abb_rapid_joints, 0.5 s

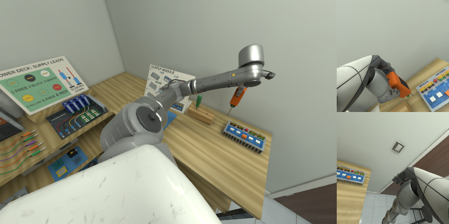R joints 95 49 -59 109 -108 96 -104, 561 -47 405, 0 0 -100, 100 0 0, 104, tips 9 -10 133, 25 112 135, 7 113 135, -11 113 131. L joints 46 52 -24 114 38 -105 62, 675 351 303, 2 1 -100, -93 -38 -2, 35, tips 14 -24 134, 26 -75 136, 8 -75 136, -11 -47 60. Torso joints 758. Base. Head 63 45. Camera 95 74 659, 32 63 -70, 89 -46 0
T_ROB_R: MoveAbsJ [94.7,49.3,-58.5,108.6,-108.3,96.5,-103.7], vmax, fine, tool0;
T_ROB_R: g_MoveTo 103.7;
T_ROB_R: Set_thumb [8.8,-9.9,133.1];
T_ROB_R: Set_index [24.9,112.2,134.9];
T_ROB_R: Set_middle [6.5,112.7,135.3];
T_ROB_R: Set_ring [-11.4,113.1,131.4];
T_ROB_L: MoveAbsJ [45.5,52.4,-24.5,113.7,38.1,-104.7,61.9], vmax, fine, tool0;
T_ROB_L: g_MoveTo 35.0;
T_ROB_L: Set_thumb [14.2,-23.7,133.8];
T_ROB_L: Set_index [26.3,-74.8,135.5];
T_ROB_L: Set_middle [7.6,-75.0,135.5];
T_ROB_L: Set_ring [-10.9,-46.8,60.2];
Set_torso [757.8];
Set_base [0.0,0.0,0.0];
Set_head [62.9,44.6];

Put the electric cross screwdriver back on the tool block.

T_ROB_R: MoveAbsJ [94.6,49.4,-58.6,108.6,-108.4,96.4,-103.8], vmax, fine, tool0;
T_ROB_L: MoveAbsJ [32.6,63.7,-14.4,119.4,44.2,-99.7,60.6], vmax, fine, tool0;
T_ROB_L: g_MoveTo 20.4;
T_ROB_L: Set_thumb [16.2,-75.8,108.8];
T_ROB_L: Set_index [22.2,-45.9,124.5];
T_ROB_L: Set_middle [5.1,-48.0,123.4];
T_ROB_L: Set_ring [-10.9,-46.9,60.2];
